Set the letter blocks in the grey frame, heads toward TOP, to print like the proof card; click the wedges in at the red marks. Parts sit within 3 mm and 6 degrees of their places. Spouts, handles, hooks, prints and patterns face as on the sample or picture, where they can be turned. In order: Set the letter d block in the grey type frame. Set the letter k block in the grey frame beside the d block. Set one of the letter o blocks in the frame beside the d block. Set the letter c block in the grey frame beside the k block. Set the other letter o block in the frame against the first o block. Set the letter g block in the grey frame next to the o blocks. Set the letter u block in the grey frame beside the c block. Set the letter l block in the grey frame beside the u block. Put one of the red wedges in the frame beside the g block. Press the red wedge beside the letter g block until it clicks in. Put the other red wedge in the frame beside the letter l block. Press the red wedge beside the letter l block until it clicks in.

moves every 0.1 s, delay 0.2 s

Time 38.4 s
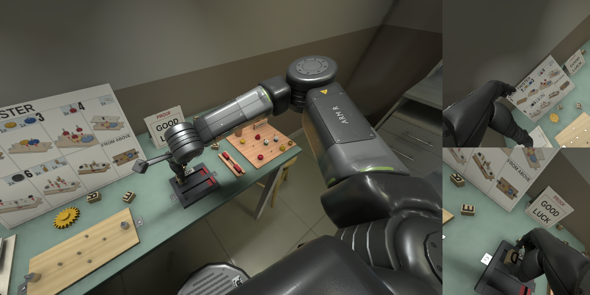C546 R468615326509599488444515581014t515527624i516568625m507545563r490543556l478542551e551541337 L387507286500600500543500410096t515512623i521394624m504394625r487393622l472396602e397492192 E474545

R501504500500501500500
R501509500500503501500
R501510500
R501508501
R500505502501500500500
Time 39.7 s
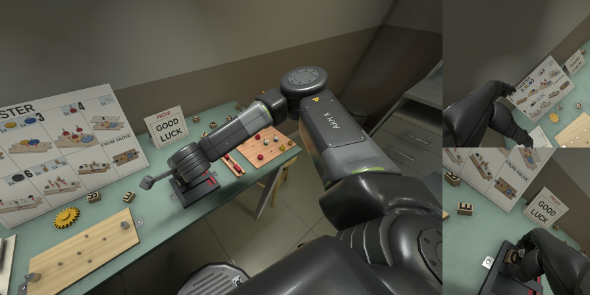C546 R468622326499600500445500584014t515527624i516568625m507545563r490543556l478542551e550548338 L387506286500600500543500410096t515512623i521394624m504394625r487393622l472396602e397492193 E474545

R500499499
hold
Rt504520494
Rt502515496i501485496
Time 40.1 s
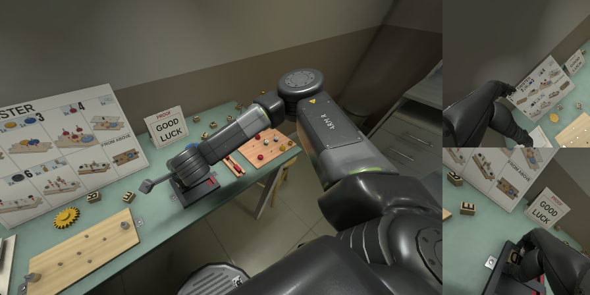C546 R467623325499600499445500584014t515527624i516568625m507545563r490543556l478542551e549548338 L387507286500600500543500410096t515512623i521394624m504394625r487393622l472396602e397492193 E474545

R501499500t501505499i500495499
Rt500499500i500501500
R502498500t500499500i501501500
Rt500498500i501501500
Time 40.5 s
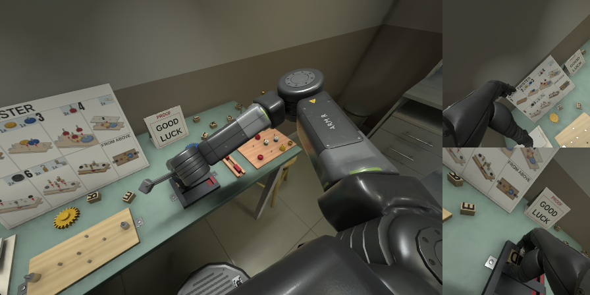C546 R467623325499600499445500584016t515526624i515569625m507545563r490543556l478542551e549548338 L387507286500600500543500410096t515512623i521394624m504394625r487393622l472396602e397492193 E474545

R501498500t500498500i500502500
R501497500t500497500i500502500
R501493500i500502500m500500501
R501489500t500497500i500501500m500499505r500498504l501498502
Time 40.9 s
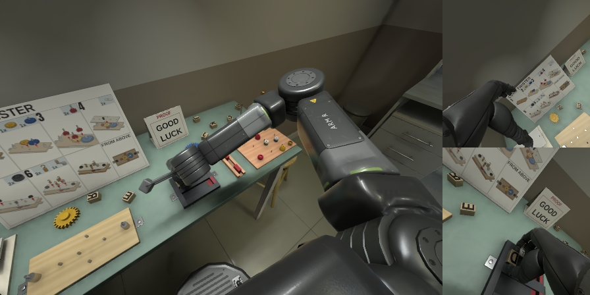C546 R467622325499600499445500584020t515524624i516572625m507545563r490543556l478542551e549547338 L387507286500600500543500410096t515512623i521394624m504394625r487393622l472396602e397492193 E474545

R501482501500501500500i499501500m500498507l500499503e502485499
R503475504500502500500m500499507r500498507l501498506
R506470516500508500500m499500506r500500504l500500504
R511470529499516501500r500500502l500500502
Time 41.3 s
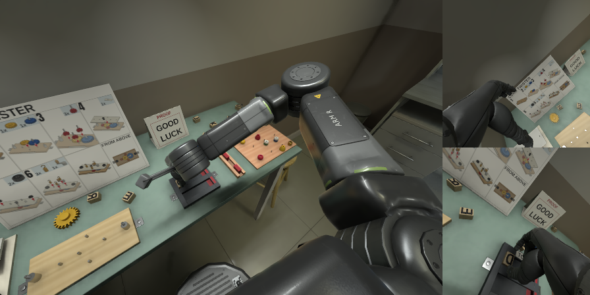C546 R468615326499600500446500584022t515521624i515573625m507543569r490541560l478540554e550542337 L387507286500600500543500410096t515512623i521394624m504394625r487393622l472396602e397492193 E474545

R514476541499521502500m500500503r500500502l500500502
R517485548500525502500
R517492550500526502500r500500502
R517495551500527502500r500500502l501500501
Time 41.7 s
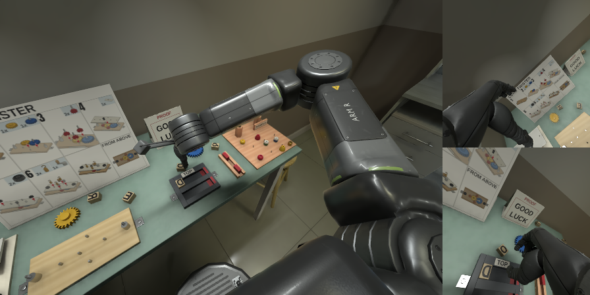C546 R473605342497600499473500596023t515521624i515573625m506543574r490541564l478540558e556538336 L387507286500600500543500410096t515512623i521394624m504394625r487393622l472396602e397492193 E474545

R517497550500526502500
R517498551500526502500r500499501
R517499550500526502500l500499501
R517500550501527502500
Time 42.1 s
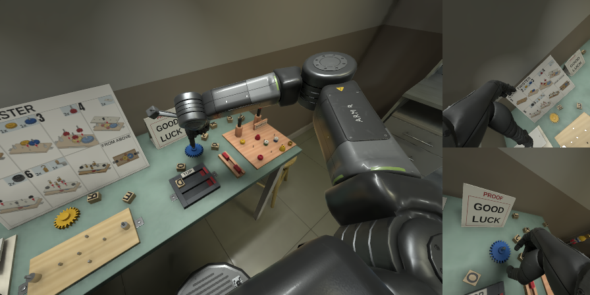C546 R480604364493600500512501599023t515521624i515573625m507543574r490541566l479540559e558539336 L387507286500600500543500410096t515512623i521394624m504394625r487393622l472396602e397492192 E474545

R517502550501527501500
R516504550502526501500
R516506549502526502500
R516510547502526502500
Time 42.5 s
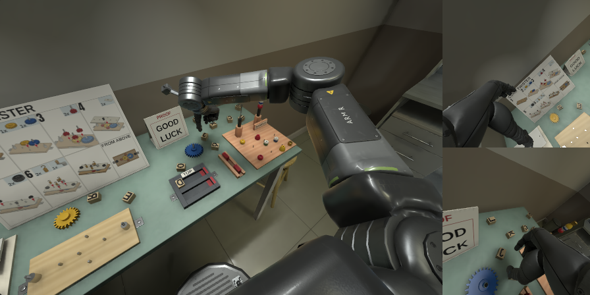C546 R486605386492600504550501587023t515521624i515573625m507543574r490540566l479539560e552542337 L387507286500600500543500410096t515512623i521394624m504394625r487393622l472396602e397492192 E474545

R515516544502524501500
R513522539502520500500
R508523525502513500500
R504520511501506500500
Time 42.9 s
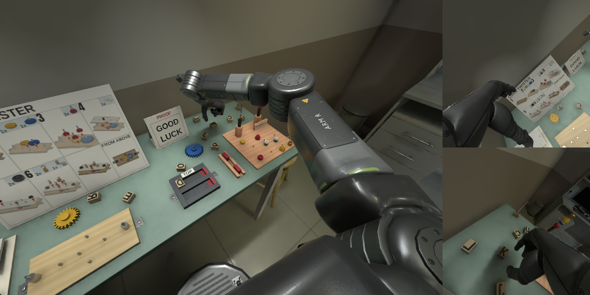C546 R493612405492599508577501564023t515521624i515573625m507543574r490540566l479539560e539550337 L387507286500600500543500410096t515512623i521394624m504394625r487393622l472396602e397492192 E474545

R502512503501502500500
R501505501
R501501500
hold
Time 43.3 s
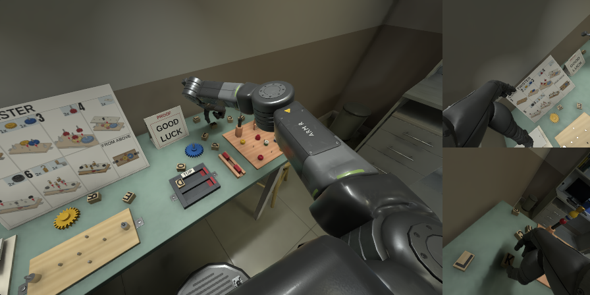C546 R494618409493599509581500559023t515521624i515573625m507543574r490540566l479539560e534555336 L388507286500600500543500410096t515512623i521394624m504394625r487393622l472396602e397492192 E474545

hold
hold
R500503499t500497500i500503500
R500508499
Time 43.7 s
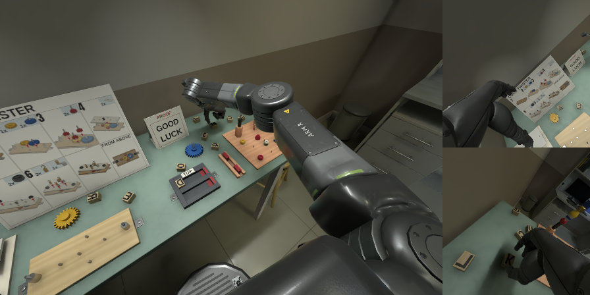C546 R494618409493599510580500559023t515521624i515573625m507543574r490540566l479539560e534555336 L387507286500600500543500410096t515512623i521394624m504394625r487393622l472396602e397492192 E474545

R500510499
R501509499
R501507499
R501505500
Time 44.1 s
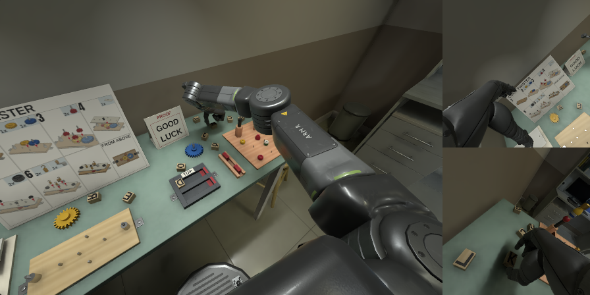C546 R494622409493599510580500559027t515518624i515576625m507543574r490540566l479539560e533557335 L387507286500600500543500410096t515512623i521394624m504394625r487393622l472396602e397492192 E474545

hold
R501500499
hold
hold
